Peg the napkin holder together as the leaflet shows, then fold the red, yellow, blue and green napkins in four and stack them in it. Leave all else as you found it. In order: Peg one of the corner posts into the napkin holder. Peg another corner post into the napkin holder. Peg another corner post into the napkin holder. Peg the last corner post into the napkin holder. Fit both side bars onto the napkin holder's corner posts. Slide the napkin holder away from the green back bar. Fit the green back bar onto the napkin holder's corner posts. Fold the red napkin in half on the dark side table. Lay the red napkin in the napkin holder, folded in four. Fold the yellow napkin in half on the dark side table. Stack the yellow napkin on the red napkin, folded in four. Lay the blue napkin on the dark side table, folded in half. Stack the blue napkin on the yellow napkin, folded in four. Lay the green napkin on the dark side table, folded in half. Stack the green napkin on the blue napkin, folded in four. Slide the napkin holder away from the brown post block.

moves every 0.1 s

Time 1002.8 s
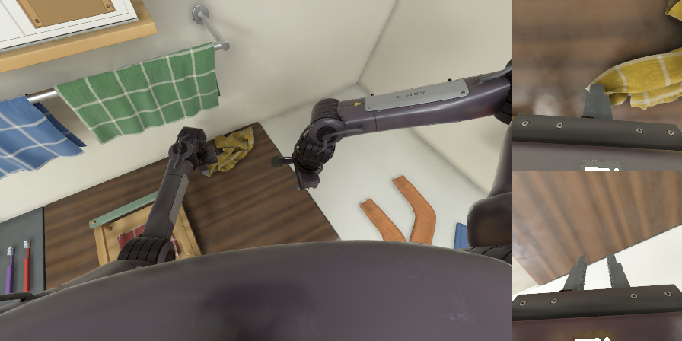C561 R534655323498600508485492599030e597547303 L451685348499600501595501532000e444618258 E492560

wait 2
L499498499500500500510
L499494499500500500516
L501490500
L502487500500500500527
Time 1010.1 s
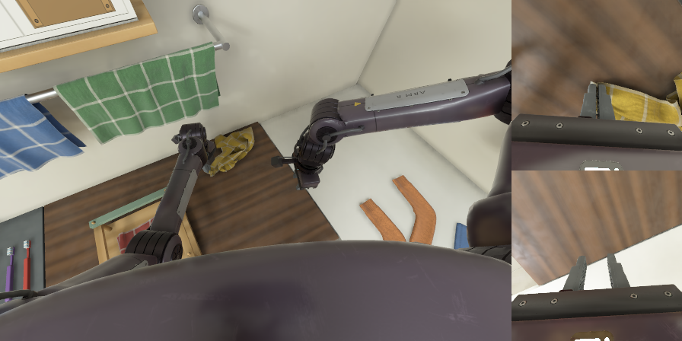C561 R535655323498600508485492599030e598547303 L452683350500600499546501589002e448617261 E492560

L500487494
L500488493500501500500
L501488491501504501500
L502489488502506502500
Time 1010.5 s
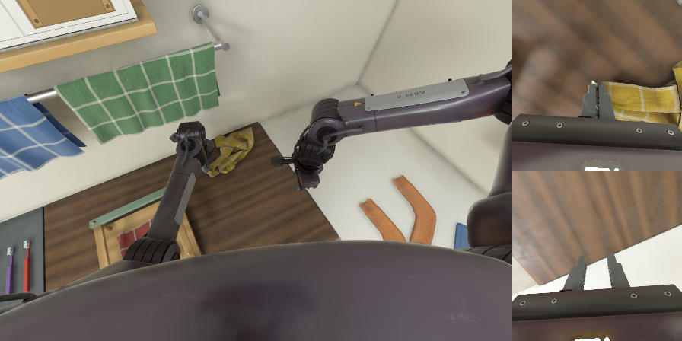C561 R535655323498600508485492599030e598547303 L452678348499600500548500587002e447618257 E492560

L502489485503508503500
L503491483502509503500
L503492483502510503500
L503492483502510503500
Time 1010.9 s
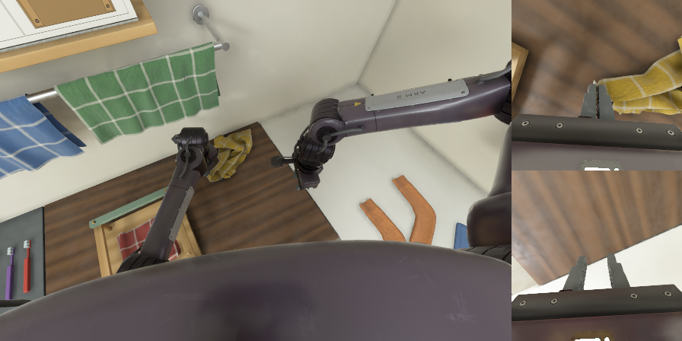C561 R535655323498600508485492599030e598547303 L454674341495600504560500580002e443622249 E492560

L503492483502509503500
L504491483503509503500
L503491483503510503500
L503492483502510503500
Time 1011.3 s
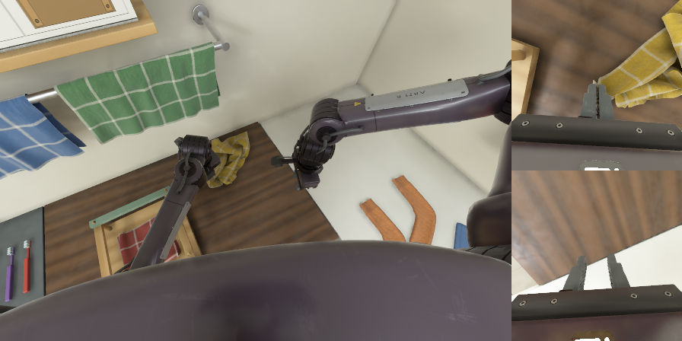C561 R534655323498600508485492599030e597547303 L455670334491599510571500570002e438624241 E492560

L503492483502509502500
L502492483502509502500
L502491482501509502500
L502491482501507501500
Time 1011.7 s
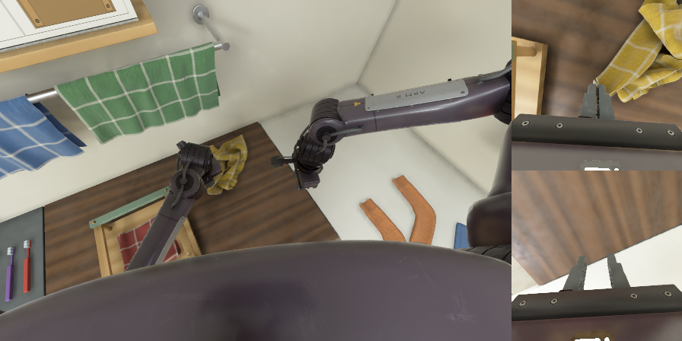C561 R535655323498600508485492599030e598547303 L457666326489598514581501559002e433624234 E492560

L501491483501506500500
L501492482500507500500
L500492482500507500500
L501491482501507500500
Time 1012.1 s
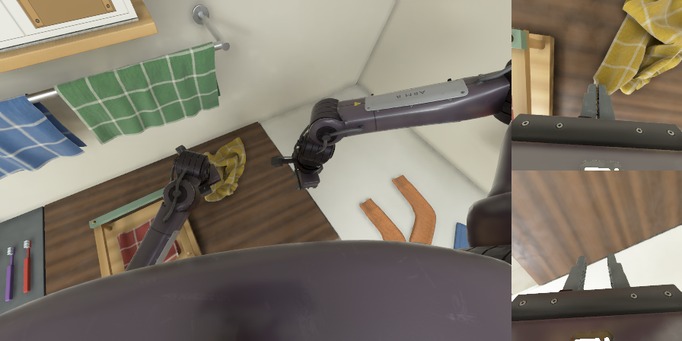C561 R534655323498600508485492599030e597547304 L457662319491598516587500550002e431624227 E492560

L501491483501507501500
L501491483500507501500
L501491482500507500500
L500491482501507500500
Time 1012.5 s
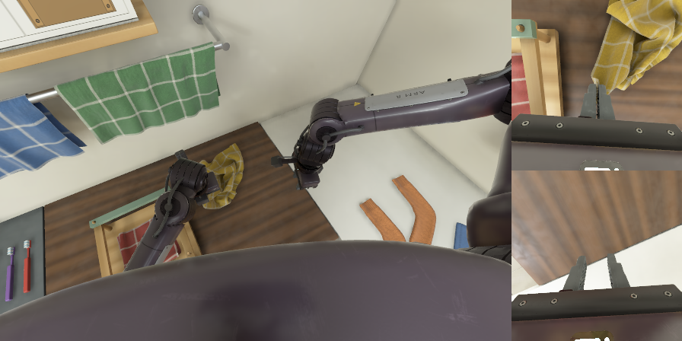C561 R534655323498600508485492599030e597547304 L458659311492598518591500541002e428624221 E492560

L501491482501507500500
L501492483500506500500
L500494487500505500500
L500496491500503500500
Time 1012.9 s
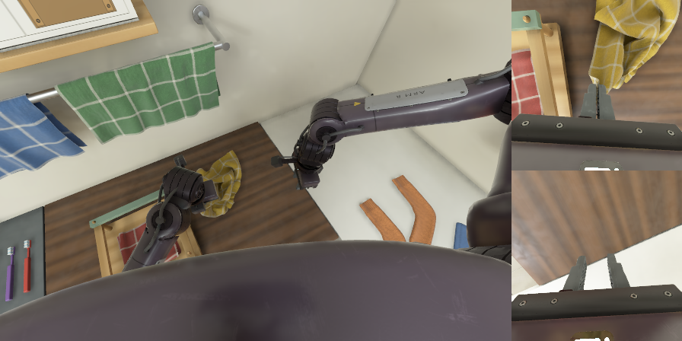C561 R535655323498600508485492599030e597547304 L458656306493598520594500533002e426622214 E492560

L500498495
L500499498500501500500
L500499499
hold
hold
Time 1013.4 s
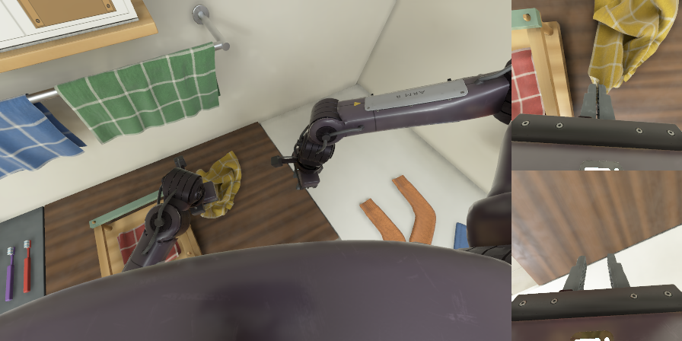C561 R534655323498600508485492599030e597547304 L459655305494598519595500532002e426622213 E492560

hold
L500500500
hold
L500500499
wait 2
B499499500
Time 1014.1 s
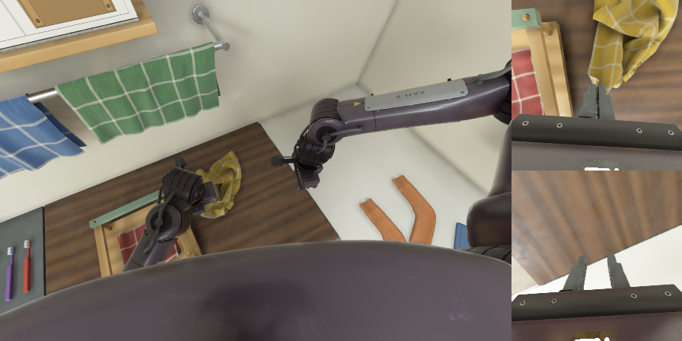C561 R534655323498600508485492599030e597547304 L459655305493598519595500532002e426622214 E492560

B492495500
B479487501
B467480502
L504497494501500501500 B461476503
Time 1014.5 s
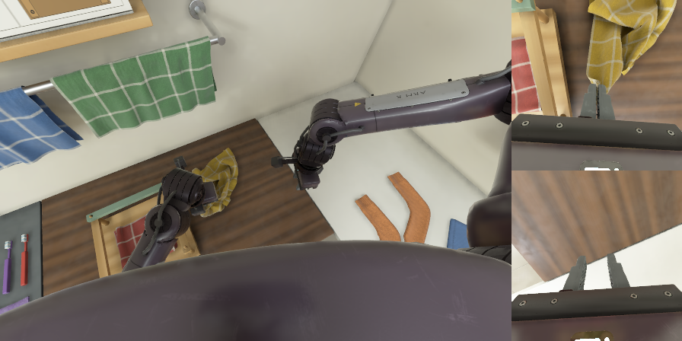C562 R535655321499600508485492599030e599547301 L460656303494598519595500532002e427622211 E492560

B462477502
B470482502
B484490501
hold
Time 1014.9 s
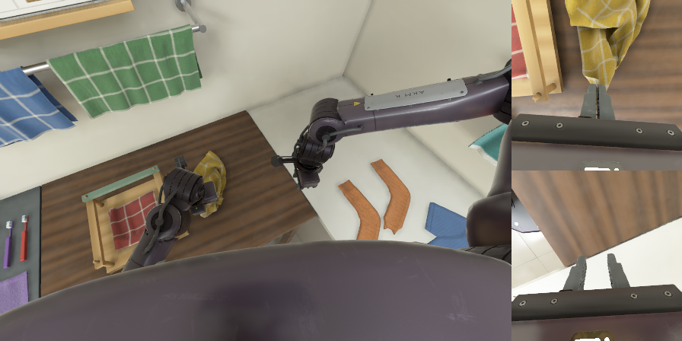C561 R533655325498600509485491599030e595548307 L458655306492598520595501532002e424623217 E492560

R495501504500500499500
hold
hold
hold
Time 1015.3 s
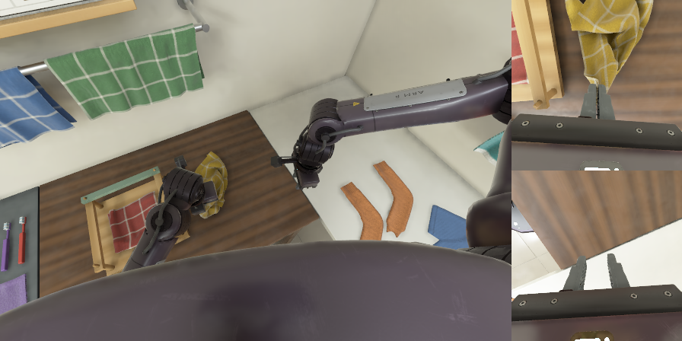C561 R535655323499600508485491599030e598547303 L459656304493598519595500532002e427622213 E492560

hold
hold
hold
hold
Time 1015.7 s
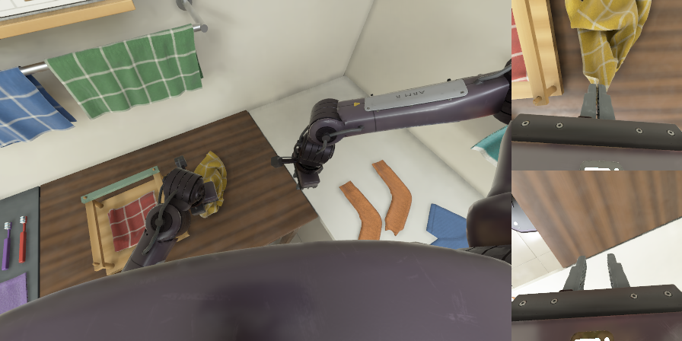C561 R534655323498600509485491599030e597547304 L459655305493598520595500532002e425622214 E492560

hold
R500497498 L500497498
R500492498e499493500 L500492498e501494501
R500485499e499486501 L500486499e501486501
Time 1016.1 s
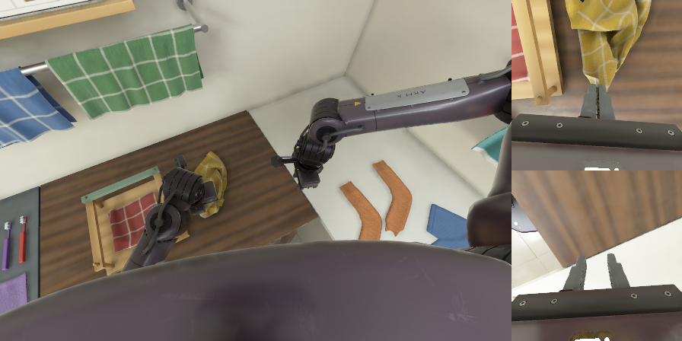C561 R535655323498600509485491599030e598546304 L459655305493598520595500532002e425621214 E492560

R500479500e499481501 L500480499e502481502
R500475499e500478500 L499475499e502480502
R499475499e500478500 L499475499e502480502
R500478499e499480501 L500478499e502480502
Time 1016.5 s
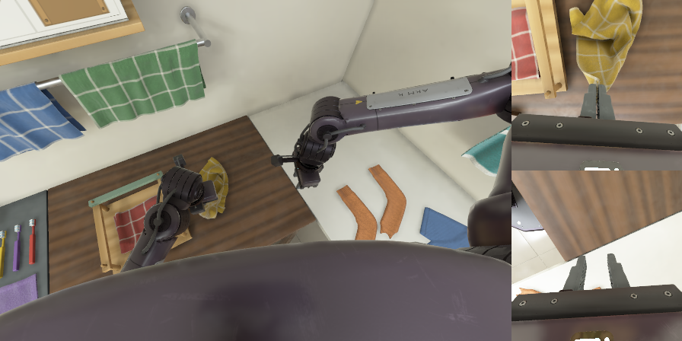C561 R534654323498600509485491599030e598547303 L459654305493598520595500532002e426622214 E492560

R500479499e499480501 L500479499e501480502
R500479499e499479501 L500479499e501480501
R500478499e499479501 L500479499e502480501
R500478499e499480500 L500479499e502480501
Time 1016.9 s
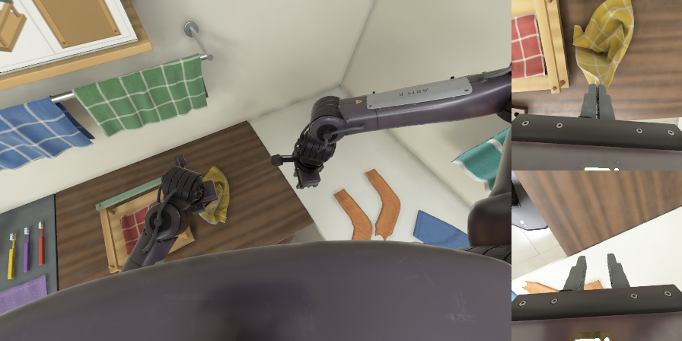C561 R535653323498600509485491599030e598546303 L459654305493598520595500532002e426622214 E492560

R500480499e499480501 L499480498e501480501
R500481498e499481501 L499480498e501480501
R499481499e498481501 L500482499e502480501
R499486499e497483502 L500486499e502480500
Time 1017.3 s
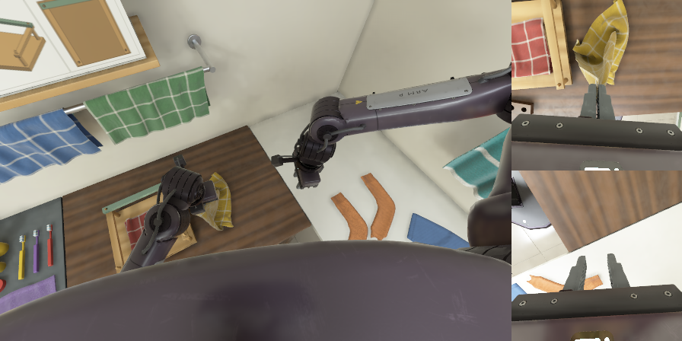C561 R535654323498600509485491599030e598546303 L459654305493598520595500532002e425621214 E492560

R500493499 L500493499
hold
hold
hold
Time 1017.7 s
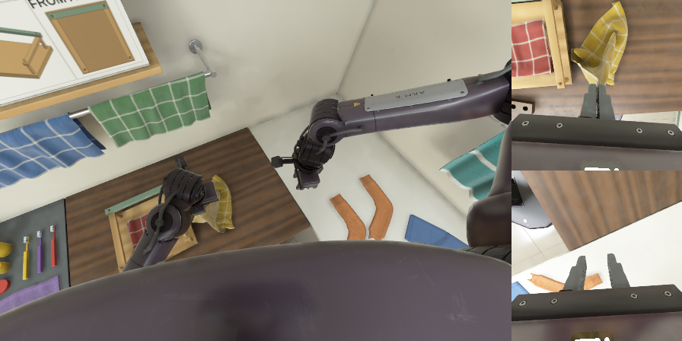C561 R535655323498600509485491599030e597547304 L459656305493598519595500532002e426622214 E492560

hold
L499498499
L500493501503501501500
L501486504505501501500
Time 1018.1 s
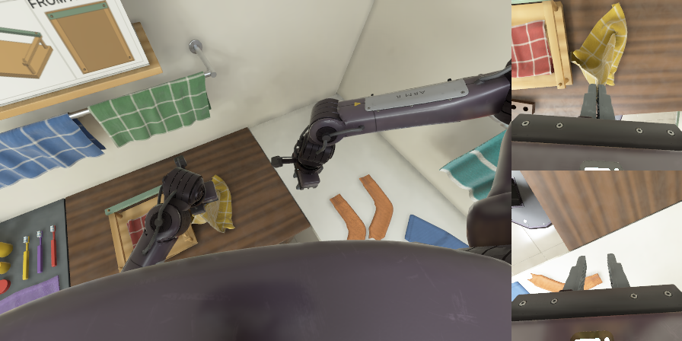C561 R535655323498600509485491599030e597547304 L459655305493598520595500532002e424622214 E492560

L502480507508502501500
L503475508510502502500
L504472509511503503500
L503471509511503502500
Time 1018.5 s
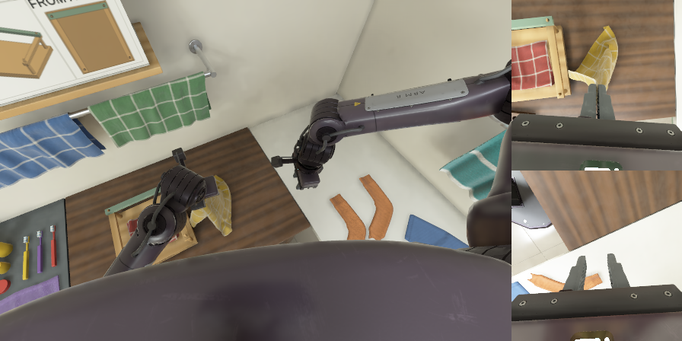C561 R535655323498600509485491599030e597547304 L460646308491594533596499529002e416620219 E492560

L503471509510503502500
L504472509510503502500
L504472509511502502500
L504471509511502502500
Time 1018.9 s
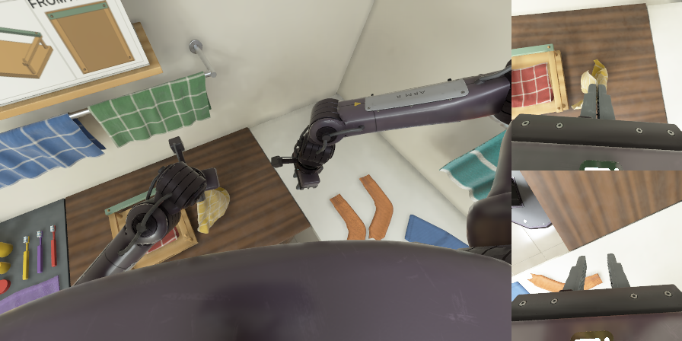C561 R535655323498600509485491599030e598547304 L462632313489586550597498524002e407616227 E492560

L504471509511503502500
L504471509511503502500
L504471509511503503500
L504471509511503503500
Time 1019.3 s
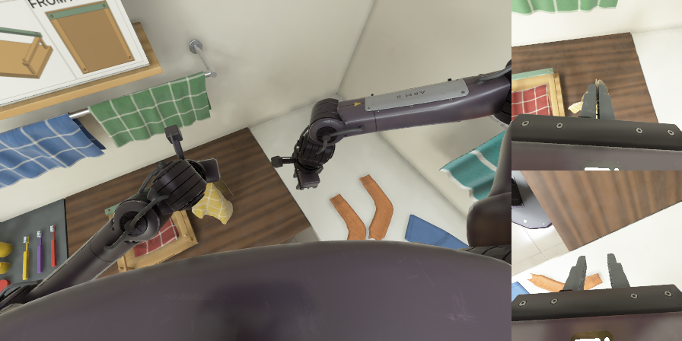C561 R535655323498600509485491599030e598547304 L464619318488576564598499520002e400611236 E492560

L504471509510503502500
L504471508510503502500
L505471508511502502500
L504471508511502502500
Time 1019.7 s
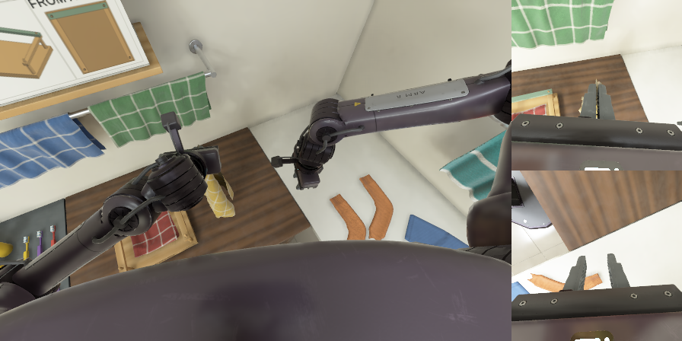C561 R535655323498600509485491599030e598547304 L465606322488564576599499516002e396605245 E492560

L503478506508502502500
L502486503505502501500
hold
L500498499501500500500
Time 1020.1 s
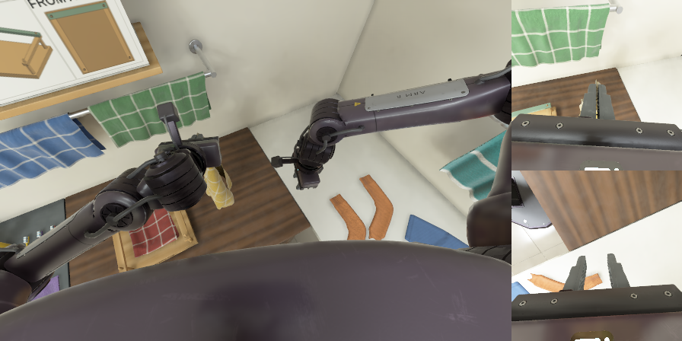C561 R535655323498600509485491599030e598547303 L466600324489558581599500513002e395602249 E492560

hold
hold
hold
hold
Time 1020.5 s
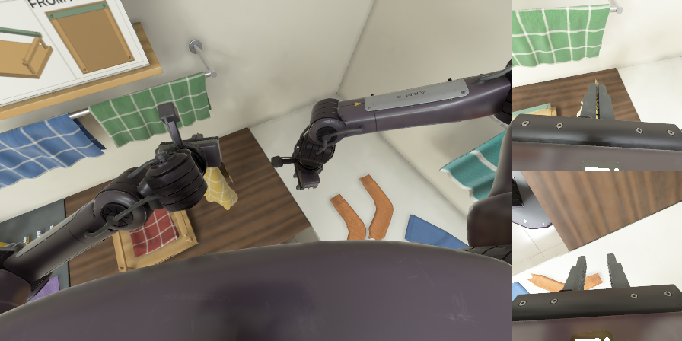C561 R535655323498600509485491599030e598547303 L466600325489557581599500514002e394602250 E492560

hold
hold
R496501500499499503500
R493502502498499507500
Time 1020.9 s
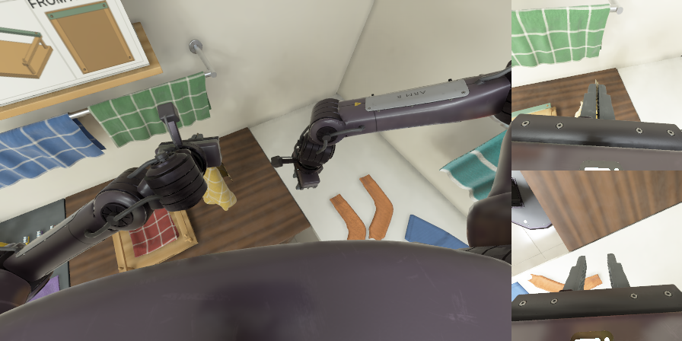C561 R534655323498600509485491598030e598547303 L466600325489557581599500514002e395602250 E492560

R490504505497498510500
R487505507496497513503
R486505507495497514500
R485505507495497515504
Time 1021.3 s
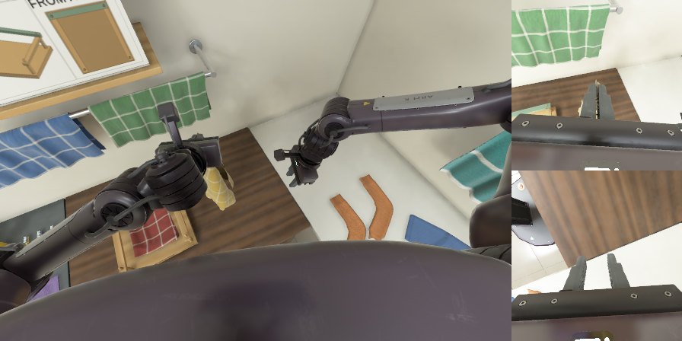C561 R529658326479598501483495598030e602551300 L466600325489557581599500514002e394602250 E492560

R485504508496497515500
R485504507496497514505
R485503507496497514500
R486503507496496514500
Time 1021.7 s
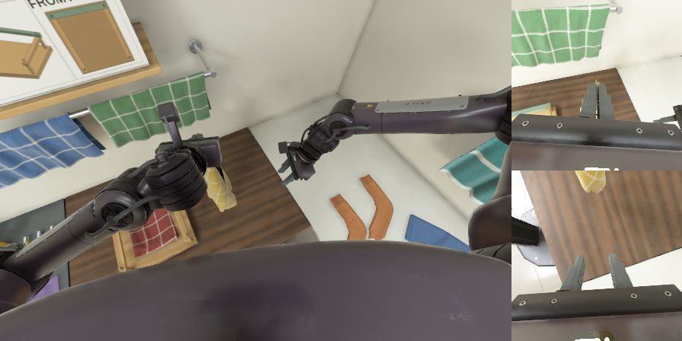C561 R522660330458591493479497598035e603555299 L466600325489557581599500514002e394602250 E492560

R486503507495496515500
R485503507495497515503e492511505
R486503507496497514500
R486503507496497514500
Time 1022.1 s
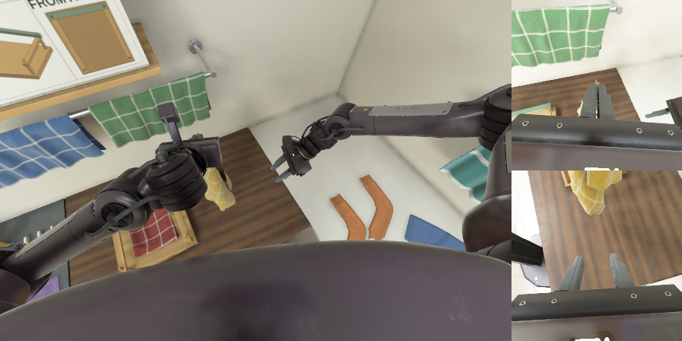C561 R516661333442580485474499597038e601560300 L466600325489557581599500514002e394601250 E492560

R486503506495497514500
R487502506496497514500
R490502505497498511500
R494501503498499507500
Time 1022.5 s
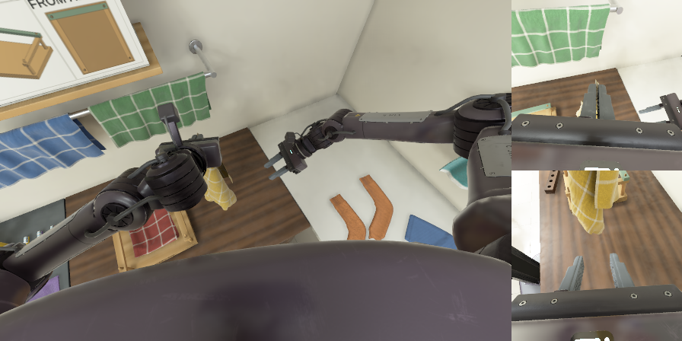C561 R511663337427564477469500595038e596567302 L466600324489557581599500514002e394601250 E492560

R496500501499500503500
hold
hold
R500499498
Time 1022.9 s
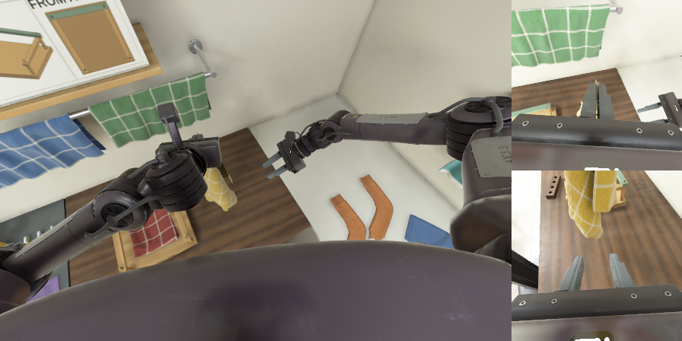C561 R510663337425562476469500595038e595568302 L466600324489557581599500514002e394601250 E492560

hold
hold
hold
hold
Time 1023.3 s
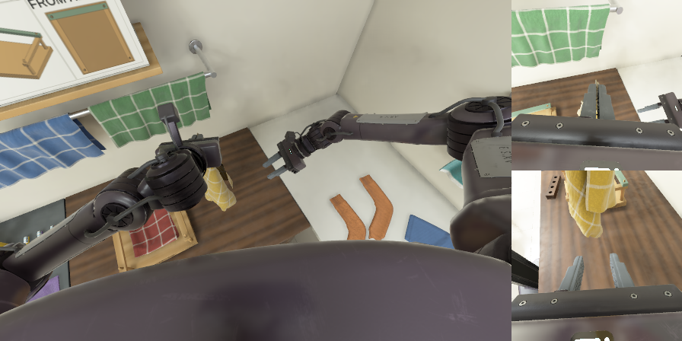C561 R510663337425562476469500595038e596568302 L466600324489557581599500514002e394601250 E492560

hold
hold
hold
hold
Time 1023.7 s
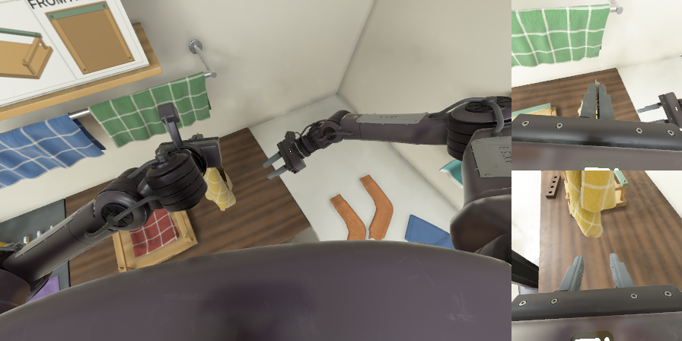C561 R510663337425562476469500595038e596568302 L466600324489557581599500514002e394601250 E492560

hold
hold
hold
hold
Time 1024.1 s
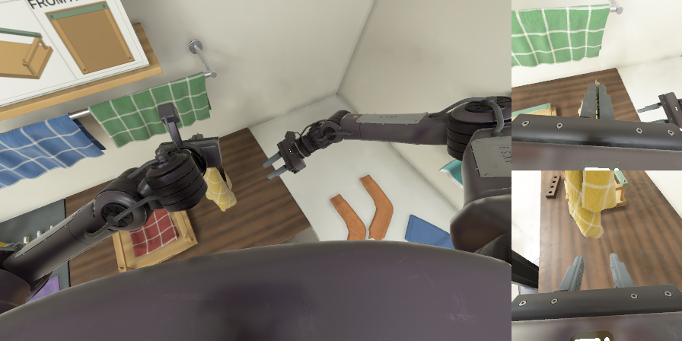C561 R510663337425562476469500595038e596568302 L466600324489557581599500514002e394601250 E492560

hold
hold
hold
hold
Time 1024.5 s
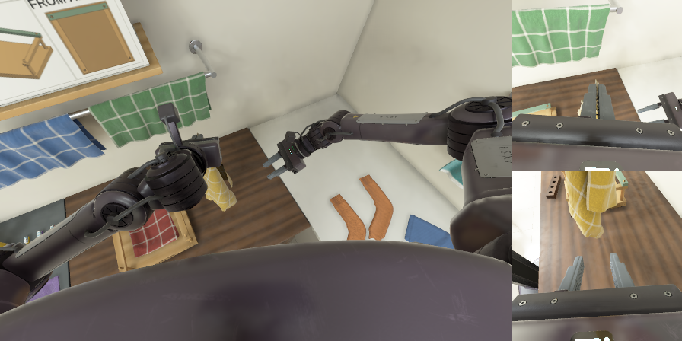C561 R510663337425562476469500595038e596568302 L466600324489557581599500514002e394601250 E492560

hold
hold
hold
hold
R500499498
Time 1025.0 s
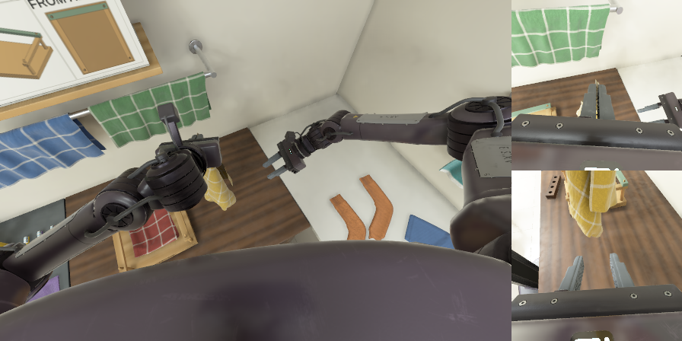C561 R510663337425562476469500595038e596568302 L466600324489557581599500514002e394601250 E492560

R499499496500503502500
R497500494500506504500
R497500491500509505500
R496499489500512507500
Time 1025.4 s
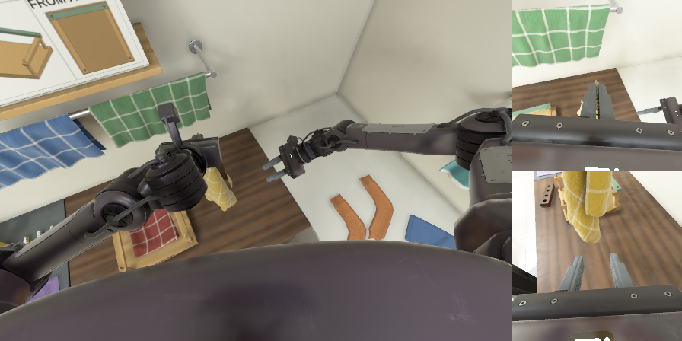C561 R509663335421558482477499597038e600571298 L466600324489557581599500514002e394601249 E492560

R495499488500513508500
R495499488500513508500
R495499490500513508500
R496500489500513508500
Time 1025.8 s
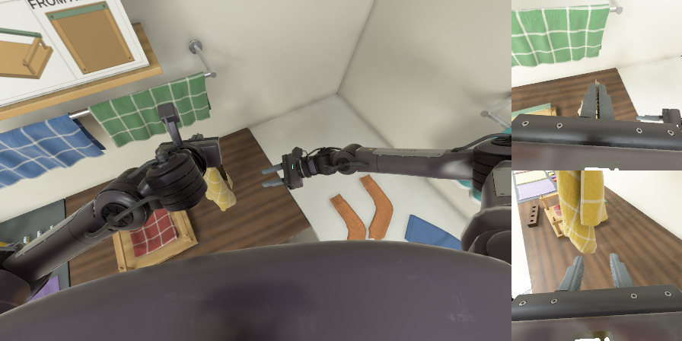C561 R506663330412547501500498600038e607576289 L466600325489557581599500514002e394602250 E492560

R496500489501513507500
R496499489501513507500
R495499490500513508500e504511488
R494500491500513508500
